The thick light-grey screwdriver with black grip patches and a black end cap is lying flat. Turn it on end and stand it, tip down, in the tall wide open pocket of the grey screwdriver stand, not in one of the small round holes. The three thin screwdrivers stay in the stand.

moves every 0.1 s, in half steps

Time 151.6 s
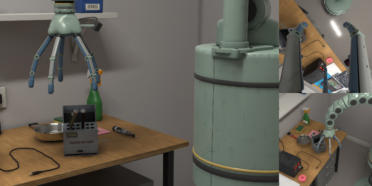C511 R450556573500600500421500438182t500400692i595469692m559581692r441581692l405469692e485440560

hold
Ri504499499l496499499
Ri515495493l485495493
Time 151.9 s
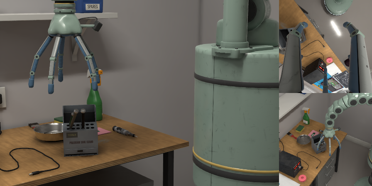C511 R450556573500600500421500438182t500400692i596469691m559581692r441581692l404469691e485440560

Ri527491486l473491486
Ri530490483l470490483
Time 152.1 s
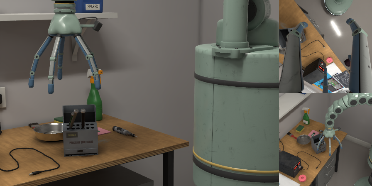C511 R450556573500600500421500438182t500400691i611464684m559581692r441581692l389464684e485440560

Ri525492483l475492483
Ri515495488l485495488
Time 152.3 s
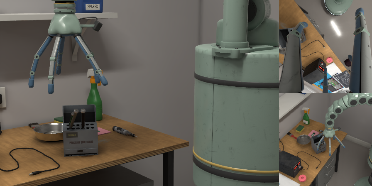C511 R450556573500600500421500438182t500400691i628458674m559581692r441581692l372458674e485440560

Ri506498495l494498495
Ri505498495l495498495
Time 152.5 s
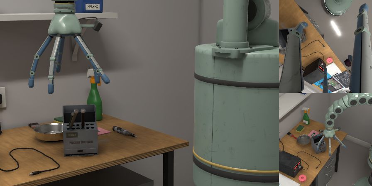C511 R450556573500600500421500438182t500400692i636456668m559581692r441581692l364456668e485440560

hold
R505502514t500506500m497495500r503495500
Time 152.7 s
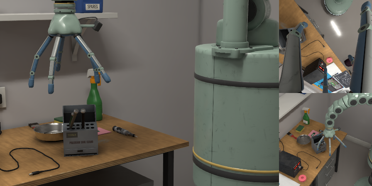C511 R450556573500600500421500438182t500400691i638455666m559581692r441581692l362455666e485440560

R514508535t500512500m493491500r507491500
R525512561502500502500t500511500m493491500r507491500
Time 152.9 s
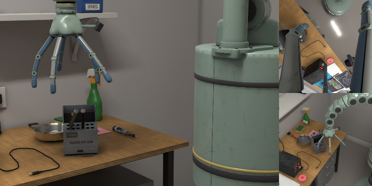C511 R451556575500600500421500438179t500404692i639455665m556577692r444577692l361455665e486441563

R534514582t500508500m494491500r506491500
R536516594504500502500t500506500m494491500r506491500
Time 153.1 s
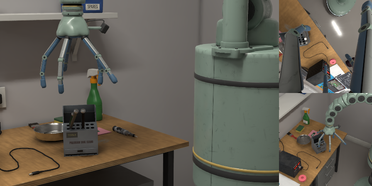C511 R455558585499600501421500438159t500414692i639455665m550569692r450569692l361455665e488441569

R537516600504500504500t500505500m494491500r506491500
R537516598504500504500t500506500m494491500r506491500
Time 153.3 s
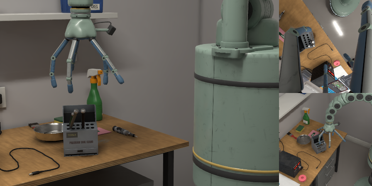C511 R458560593499600501421500438149t500417692i639455665m547565692r453565692l361455665e492443577

R539516598504500502500t500507500m494491500r506491500
R539518596506500502500t500508500m494491500r506491500
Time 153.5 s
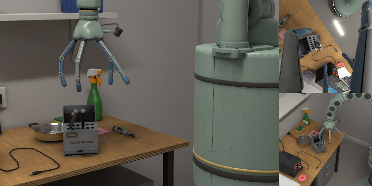C511 R463562606497600502421499438134t500422692i639455665m542557692r458557692l361455665e495445584

R539520596t500508500m493491500r507491500
R540520594504500502500t500509500m493491500r507491500
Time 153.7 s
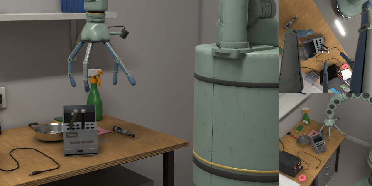C511 R467564616497600504421500438121t500428692i639455665m537552692r463552692l361455665e498447591

R538524594504500502500t500509500m493491500r507491500
R536526594506500504500t500509500m493491500r507491500
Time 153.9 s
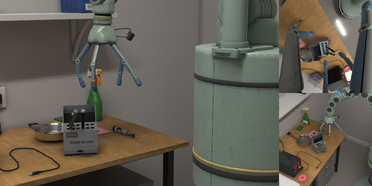C511 R471566626496600504421499438107t500434692i639455665m533546692r467546692l361455665e502450598

R536530594t500509500m493490500r507490500
R536534592506502502500t500509500m493490500r507490500
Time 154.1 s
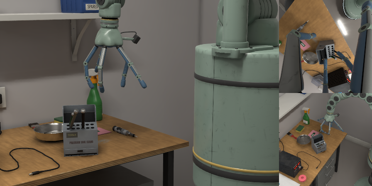C511 R476569637495600505421499438092t500440692i639455665m529539692r471539692l361455665e505454605

R534538592506502504500t500509500m493490500r507490500
R534544588506500504500t500511500m493490500r507490500
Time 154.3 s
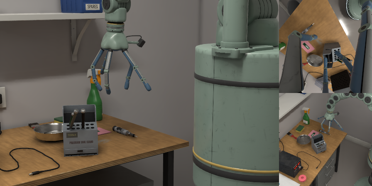C511 R480573646494600506421499439078t500446692i639455665m524533692r476533692l361455665e508459611

R532548589t500512500m492490500r508490500
R530560581506500502500t500512500m492490500r508490500
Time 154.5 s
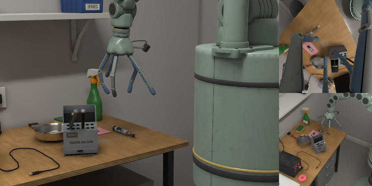C511 R482577654493600507421499438066t500452692i639455665m520528692r480528692l361455665e510466616

R528566577t500513500m497495500r503495500
R527576569506500502500t500513500m496495500r504495500
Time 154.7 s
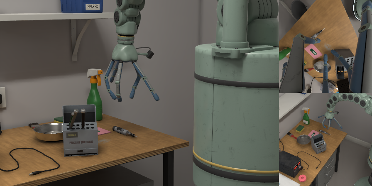C511 R486585664493599508421499438047t500463692i639455665m515521692r485521692l361455665e511475621

R523584561506500502500t500513500
R516584547t500505499i499500501m497496499r503496499l501500501
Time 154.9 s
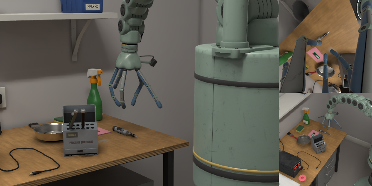C511 R489594671493599509421500438037t500472692i639455665m514519692r486519692l361455665e512485625

R510576534t500516495i494502505m491488495r509488495l506502505
R505562522504500504500t500502500i499500500m500499500r501499500l501500500
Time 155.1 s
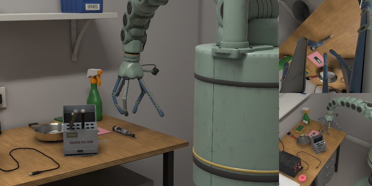C511 R491602675493599509421500438026t500478690i637456667m510514690r490514690l363456667e512495627

R503548512t500509498i497501502m497495498r503495498l503501502
R498530508t500496502i504499497m505506502r495507502l496499497
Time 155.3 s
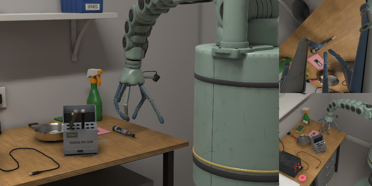C511 R492607677492599510421499438022t500481690i635456667m510513690r491513690l365456667e513501628

R498518502
hold
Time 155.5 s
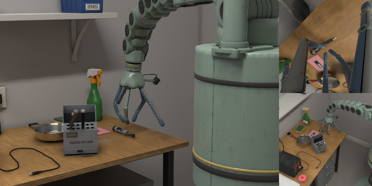C511 R491609677492599510421500438028t500479691i638455665m512516691r488517691l362455665e513503628

R500500498502500500500
R498500498
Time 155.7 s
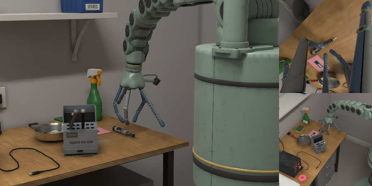C511 R492609677491599511421500438031t500478691i639455665m513517691r487518691l361455665e513502628

hold
hold
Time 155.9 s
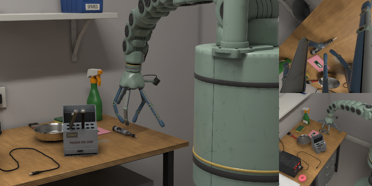C511 R491609677492599511421500438031t500478691i638455665m513518691r487518691l362455665e513502627

R498514500
R498538500
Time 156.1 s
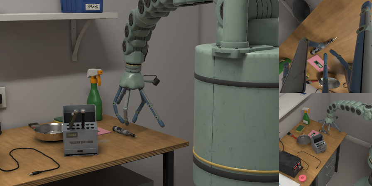C511 R491609677492599511421500438031t500478691i638455665m513518691r487518691l361455665e513503627

R498552498
R500552496
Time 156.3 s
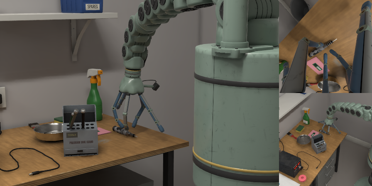C511 R491616677492599510421500438031t500478691i638455665m513518691r487518691l362455665e513510627

R498536500e508528506
R500524500e508516508
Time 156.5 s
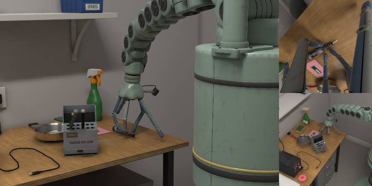C511 R491619677492599511421500438031t500478691i638455665m513518691r487518691l362455665e514514628

R502514500e504508500
hold
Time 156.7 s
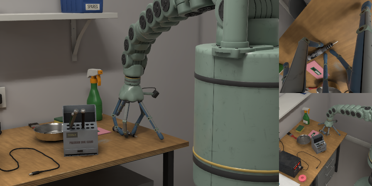C511 R491621677492599511421500438032t500478691i638455665m513518691r487518691l362455665e514515628

R502502500
Rm501501501
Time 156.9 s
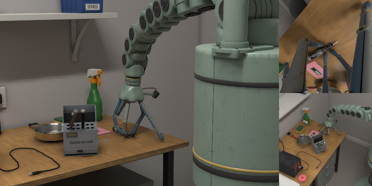C511 R491621677492599511421500438031t500478691i638455665m513518691r487518691l362455665e514515628

Rt500504500m498497500r502497500
hold
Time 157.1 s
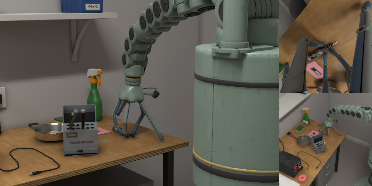C511 R491621677492599511421500438030t500479691i638455665m512517691r487518691l362455665e514515628

Rt500504500r502497500
Rt500504500m498497500r502497500
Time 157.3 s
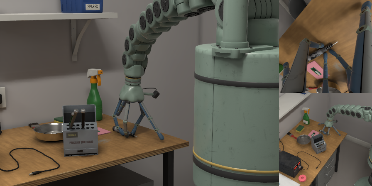C511 R491621677492599511421500438024t500482691i638455665m511515691r489515691l362455665e514515628

Rt500504501m498497501r502497501
Rt500504500r502497500
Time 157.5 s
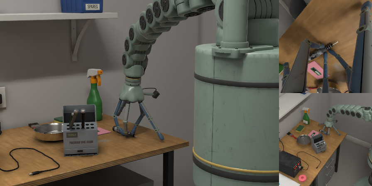C511 R491621677492599511421500438019t500485691i638455665m509513691r490514691l362455665e514515628

Rt500505500m498497501r503496500
Rt500506500m497496500r503496500
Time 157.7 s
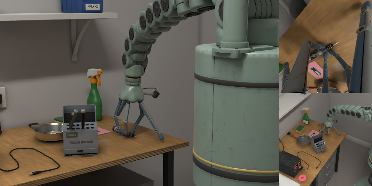C511 R491621677492599511421500438016t500487692i638455665m509512691r491512692l362455665e514515628

Rt500500499m497496500r500499500
Rt500504498i499500501m498497499r502497498l502500501
